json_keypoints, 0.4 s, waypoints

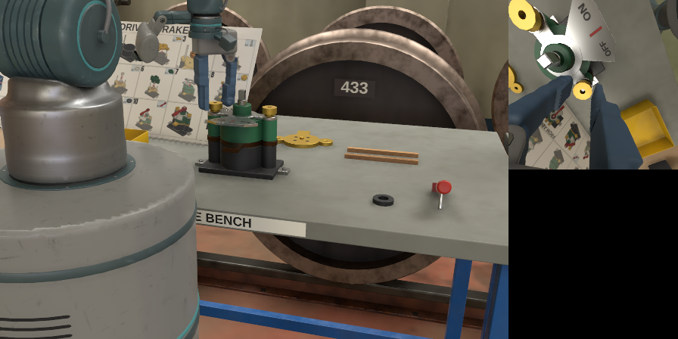R 468 -133 989, 0 0 -100, -44 90 0, 35. Camera -670 -273 1251, 94 3 -33, 4 -100 1
{"arm": {"points": [468.6, -133.2, 1108.6, 480.3, -157.4, 988.5, 456.4, -108.3, 988.7]}}

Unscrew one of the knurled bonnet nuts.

{"arm": {"points": [484.4, -133.6, 1108.9, 471.6, -157.0, 988.7, 499.1, -109.8, 989.0]}}
